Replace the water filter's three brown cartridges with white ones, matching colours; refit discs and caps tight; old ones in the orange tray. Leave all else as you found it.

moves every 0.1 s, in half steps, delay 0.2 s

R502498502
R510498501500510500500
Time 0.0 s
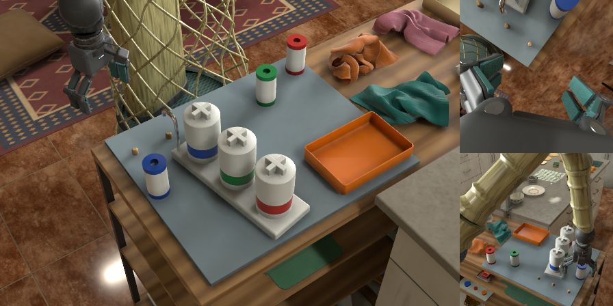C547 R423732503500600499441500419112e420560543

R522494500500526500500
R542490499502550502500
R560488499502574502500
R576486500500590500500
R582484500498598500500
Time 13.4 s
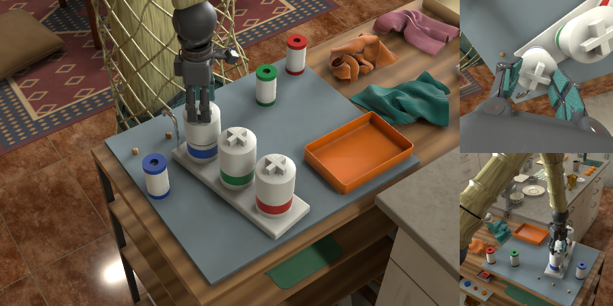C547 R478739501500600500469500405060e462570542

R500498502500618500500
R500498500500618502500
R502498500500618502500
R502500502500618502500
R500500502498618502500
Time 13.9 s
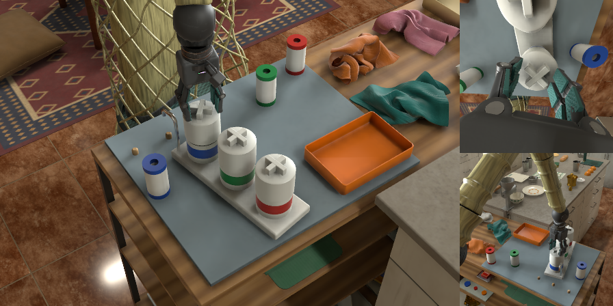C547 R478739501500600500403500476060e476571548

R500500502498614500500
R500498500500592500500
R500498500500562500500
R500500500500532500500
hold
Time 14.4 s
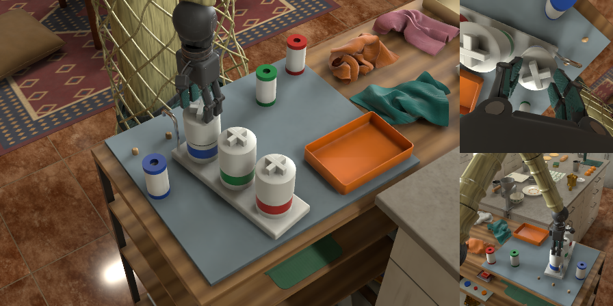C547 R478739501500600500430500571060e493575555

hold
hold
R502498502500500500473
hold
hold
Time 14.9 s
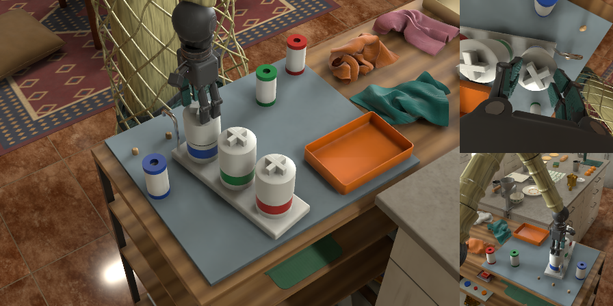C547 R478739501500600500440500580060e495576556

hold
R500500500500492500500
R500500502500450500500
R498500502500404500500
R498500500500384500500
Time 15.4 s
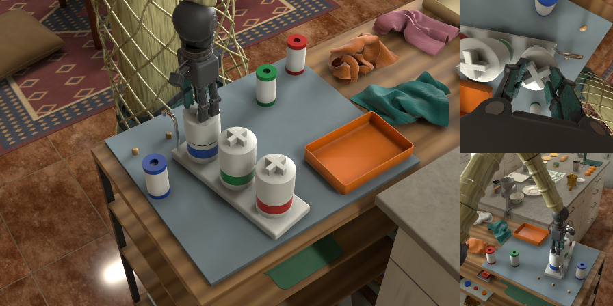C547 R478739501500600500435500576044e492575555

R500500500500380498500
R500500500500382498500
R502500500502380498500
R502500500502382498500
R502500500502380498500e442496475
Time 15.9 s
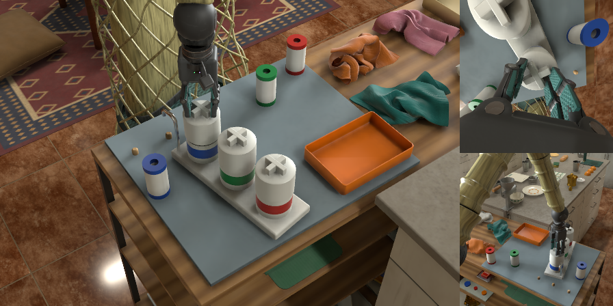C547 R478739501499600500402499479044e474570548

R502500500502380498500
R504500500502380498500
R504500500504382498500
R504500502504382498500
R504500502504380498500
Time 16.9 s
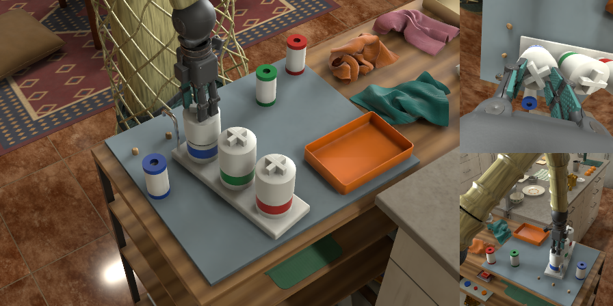C547 R477738501500600498569499428044e446570537

R504496504504398502500
R504494504504420502500
R504494504504456502500
R502496504502484500500
hold
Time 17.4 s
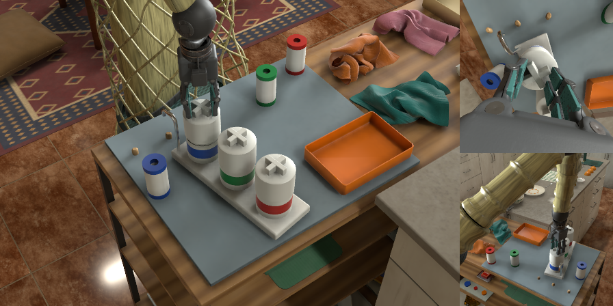C547 R478738500500600499598500521044e427576531

hold
hold
hold
R500478504
R500458504
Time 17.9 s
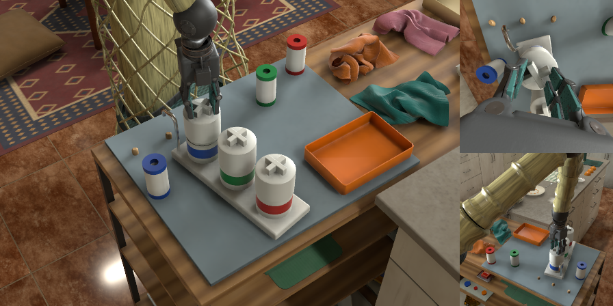C547 R478738500500600499597500524044e426576531

R500442504
R502440504500504500500
R507454509500516500500
R515476515500530500500
R528492530500554502500
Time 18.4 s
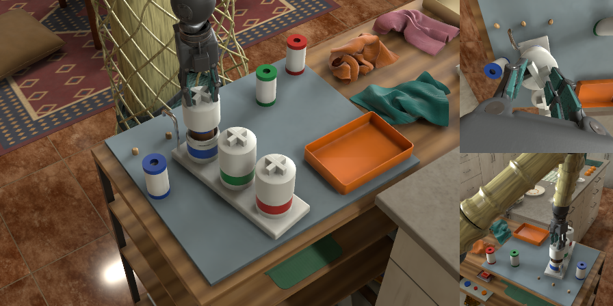C547 R478726501501600500598499521044e420568537

R540500547500578502500
R550504558500596502500
R553510562500602500500
R549520560500604500500
R544532554500602500500
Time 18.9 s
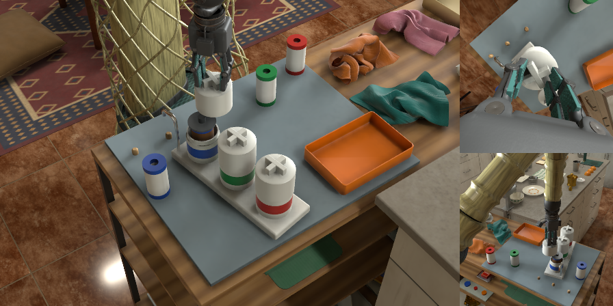C547 R488725512500600500590500456044e448560546

R539546545500604500500
R533558539500604500500
R526570530500606500500
R516576521500606500500
R509578513500604500500
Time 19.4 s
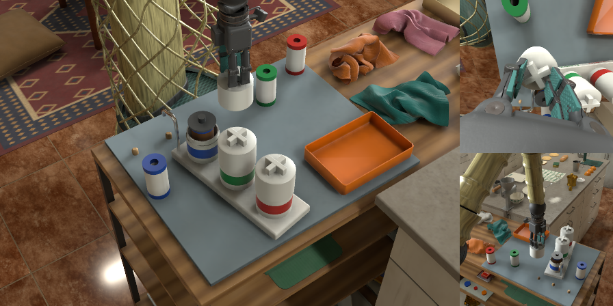C547 R498735524499600500524500403044e473563553

R506574506498600500500
R502564504498580500500
R502550504500552500500
R500536502500526500500
R500524500
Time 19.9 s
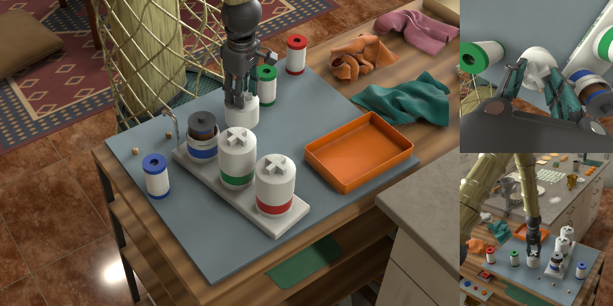C547 R501757527499600500434500425044e491583549

R500510502
hold
hold
R500502502500500498516
hold
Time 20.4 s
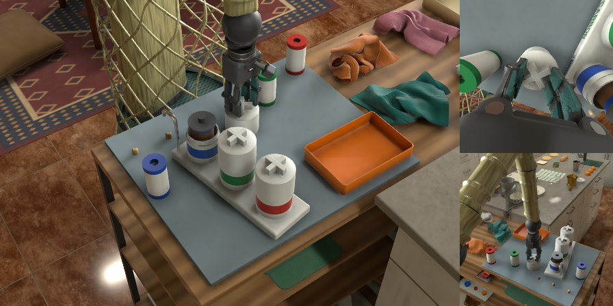C547 R501761527499600500429499430044e492585547

R498500500500500500500
hold
R502490502
R502476502
R498460498
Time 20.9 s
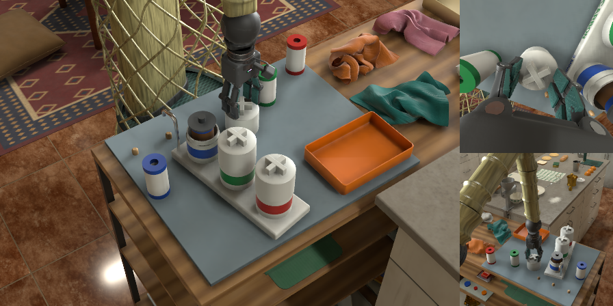C547 R501761527500600500428500430060e491586547

R492446493500500500497
R483440481500500500495e478450522
R469440463
R456442448500500500497
R447450440
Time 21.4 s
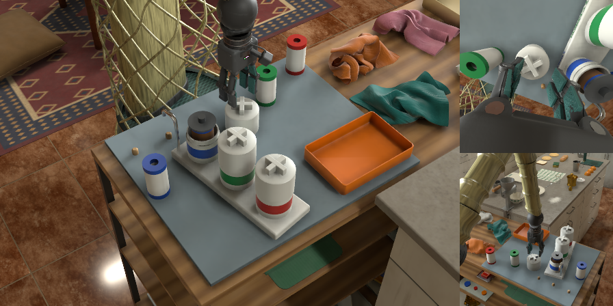C547 R498749524500600500429500430055e488576551

R441458435
R443462433
R449468440
R458480453
R472494468
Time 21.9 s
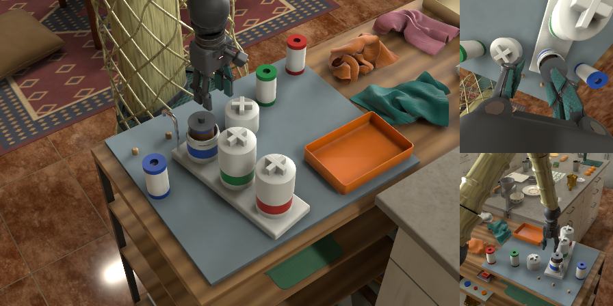C547 R484736507500600500429500430052e473567549

R485506483
R494510494
R500510498
R502508502
hold
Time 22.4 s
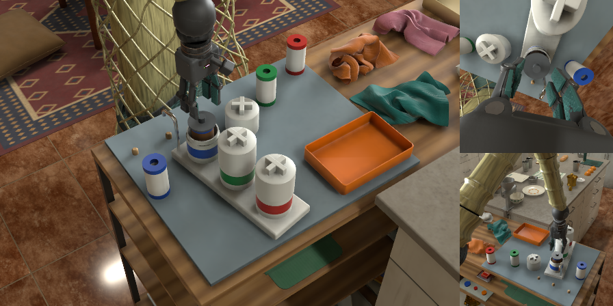C547 R478737501500600500429500430052e467568546

hold
hold
R500510500500500500488
R500522500500500500480
R500534500
R500538500
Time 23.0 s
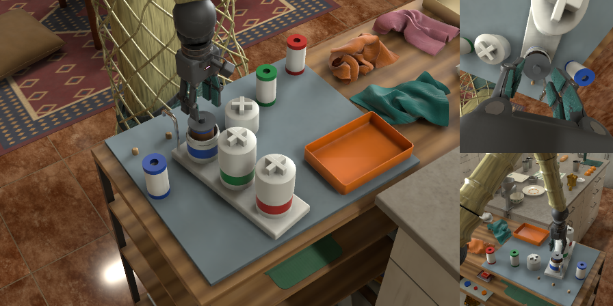C547 R478738501500600500429500430048e467569545

R500530500
R500518502
R500508502
hold
hold
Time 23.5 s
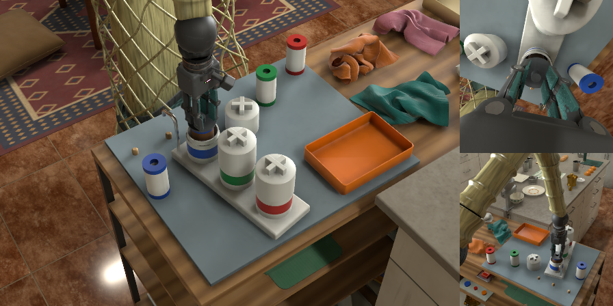C547 R478746501500600500429500430032e468575541

R502498502500500500474
hold
hold
hold
hold
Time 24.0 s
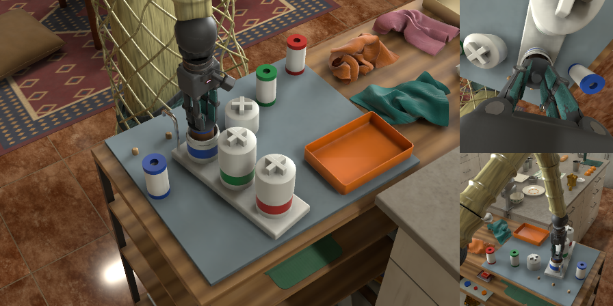C547 R478746501500600500429500430018e468576540

hold
R500488500
R502476502
R513476509
R529486518
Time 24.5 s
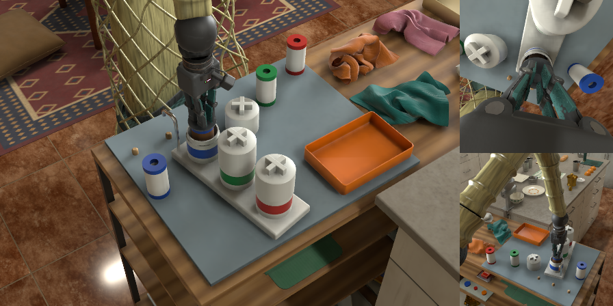C547 R478745501500600500429500430013e468575541

R550498530
R569508536
R586514531
R595520522e578524528
R594530509
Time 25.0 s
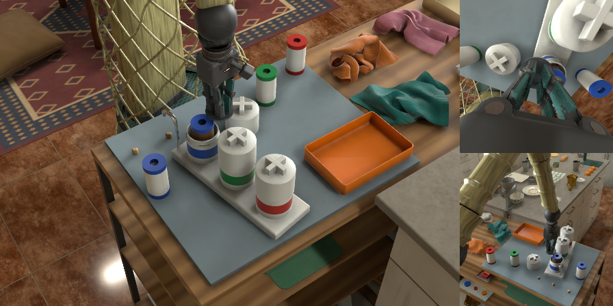C547 R490744507500600500429500430013e476573546

R589540493
R575556484
R560570483
R541582487
R527586492
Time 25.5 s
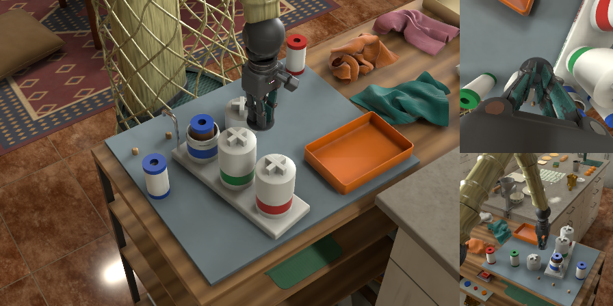C547 R515757506499600500429500430013e498589550

R512574495
R502554498
R498534500
R498522502
R500510500
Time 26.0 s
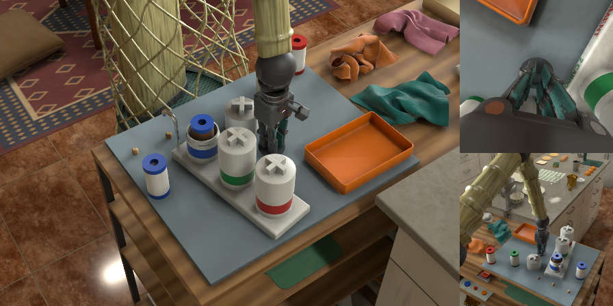C547 R519774505500600500429500430013e502603545

hold
hold
R500502500500500500519
hold
hold
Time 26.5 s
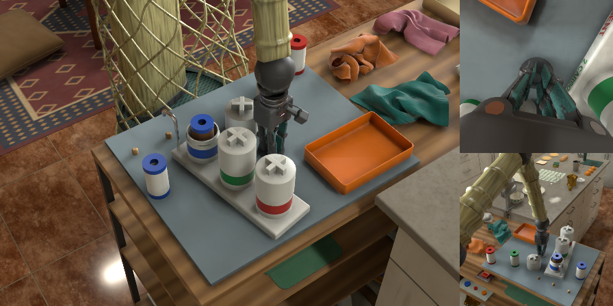C547 R519776505500600500429500430013e502606544

hold
R498496502
R500484502
R500466500500500500513
R496440502
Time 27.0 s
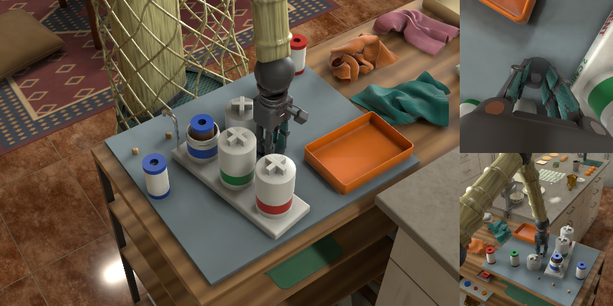C547 R519776505500600500429500430032e501606544

R488420505500500500524
R475412510
R461414515500500502516
R442424518
R428436518502500500509
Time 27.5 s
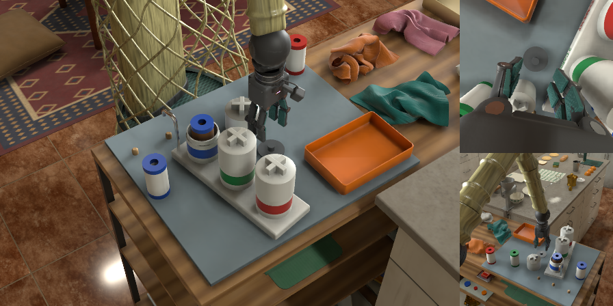C547 R513755507500600500429500430071e495586549

R415452509
R410464497
R409472483
R414478471
R428486468
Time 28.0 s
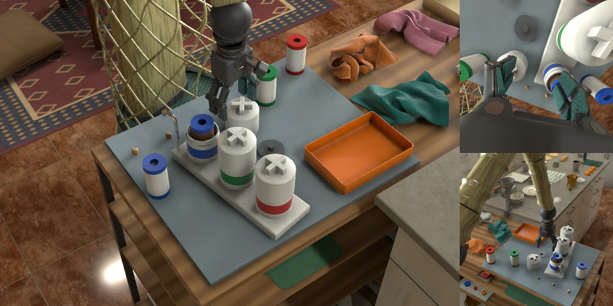C547 R491742507501600500429500430080e477572547

R446494472e471498488
R467502481e489506491
R487508491e497510492
R496512498e503510492
R498510500e504510494
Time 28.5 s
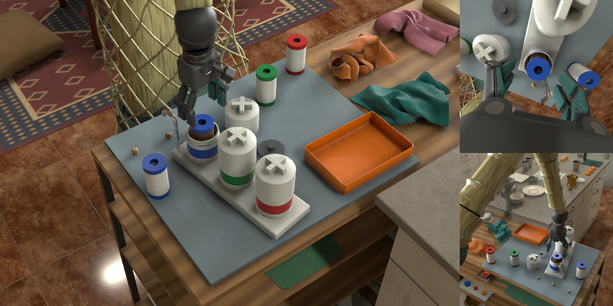C547 R478742501500600500429501430080e468572543

R500506502e504506498
Re502502500
hold
hold
hold
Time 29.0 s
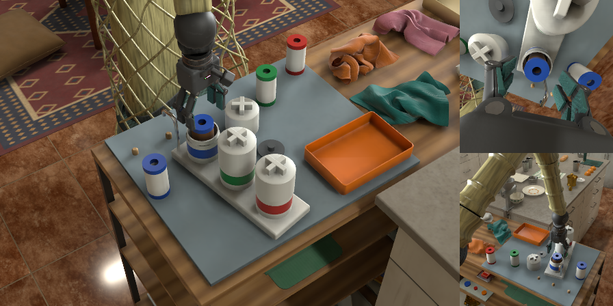C547 R478743501500600500429500430080e469573542

R500512500500500500494
R500526500500500500490
R500538500
R502540498
R500534500
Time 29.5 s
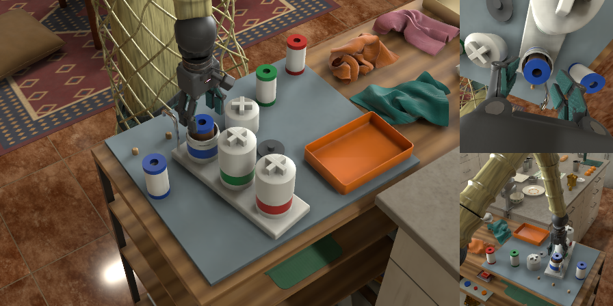C547 R478747501500600500429500430070e469576541

R500522500
R500510502
hold
hold
R500498502500500500474
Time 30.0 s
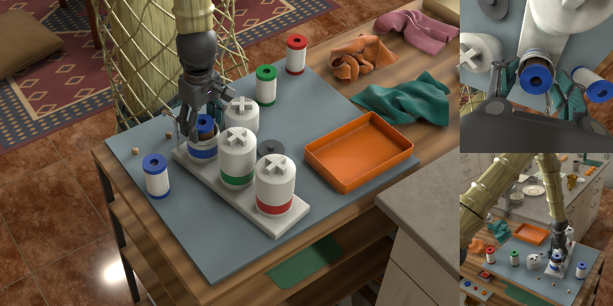C547 R478754501500600500429500430070e470582537

hold
hold
hold
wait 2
R502480500
R502458500
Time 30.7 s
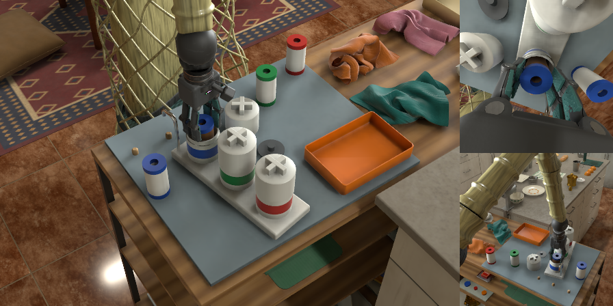C547 R478754501500600501429500430051e470582537

R500434502
R500420504
R502424502
R504442502
R520468502
